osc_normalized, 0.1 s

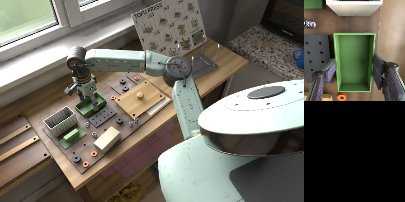R 734 248 37, 0 0 -100, 93 36 0, 68. Base. Camera -9 295 864, 59 -27 -76, -41 -91 1

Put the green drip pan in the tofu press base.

[0.001, -0.014, 0.062, 0.000, 0.000, 0.000, -0.04, 0.000, 0.000, 0.000]
